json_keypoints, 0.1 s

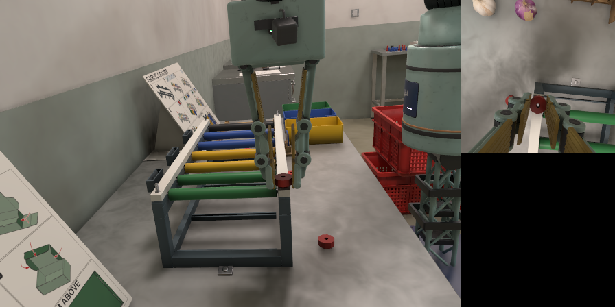R 592 790 164, 0 -1 -100, 100 -3 0, 25. Base. Camera 599 1302 372, 13 -94 -32, -99 -10 -9
{"arm": {"points": [591.7, 791.0, 283.9, 569.3, 791.1, 163.8, 614.4, 789.6, 163.9]}, "base": [0.0, 0.0, 0.000]}

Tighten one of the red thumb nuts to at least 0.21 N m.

{"arm": {"points": [591.1, 791.5, 284.9, 564.7, 799.8, 164.8, 617.2, 781.9, 164.9]}}
